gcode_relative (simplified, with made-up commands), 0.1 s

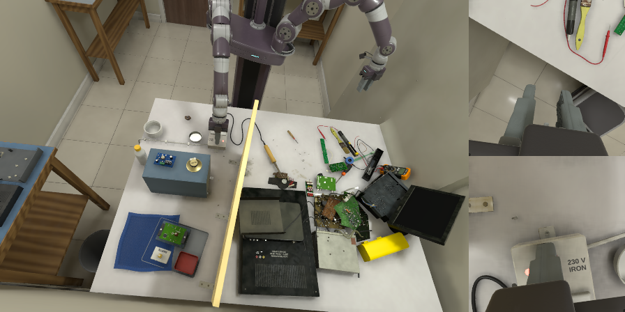R 594 66 58, 34 11 -94, 32 -95 0, 0. L 97 649 269, 6 9 -99, 62 -78 -4, 28. Base. Camera 1219 327 1058, -50 -13 -86, -39 92 9

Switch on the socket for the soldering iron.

G4 P0
